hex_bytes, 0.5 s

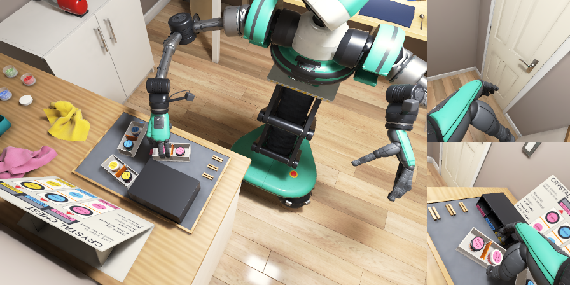R -168 901 549, 0 100 0, -4 0 -100, 65, tips 15 8 125, 23 90 125, 6 86 125, -10 40 66, -21 39 59. L 408 682 314, -63 65 -42, -66 -17 73, 96, tips 15 12 123, 21 -106 124, 4 -106 125, -13 -107 122, -28 -104 102. Base. Camera 976, 0 85 53, 100 0 0

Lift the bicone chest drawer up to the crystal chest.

8067FE80D80080080050F8017BA7FE7FF8037FF80082080A8017FF80C8067F380F800800800800800800000800800800800800800800800800800800800800800800800800800
